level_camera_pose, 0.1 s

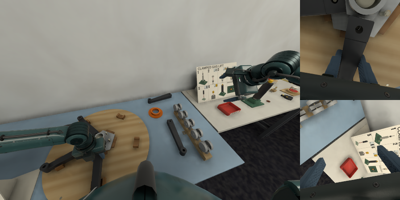R 366 270 411, -2 78 62, -3 -62 78, 110. L -248 518 192, 0 100 0, 96 0 27, 33. Base. Camera 579, 0 64 77, 100 0 0
R592568353498578562497438578110 L438629298500600500596500527033 B500500500

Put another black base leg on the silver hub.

L438631298500600500596500527000
